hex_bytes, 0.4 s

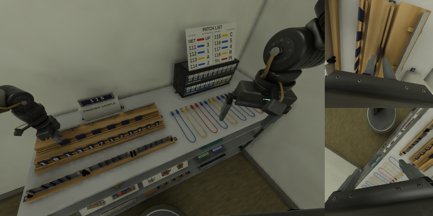R 243 304 235, 0 100 0, -97 0 23, 110. L -541 596 342, 0 100 0, -40 0 92, 22. Camera 709, 0 73 68, 100 0 0

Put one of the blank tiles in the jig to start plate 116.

7F87F68058008008000008008078258047F67FCCBC
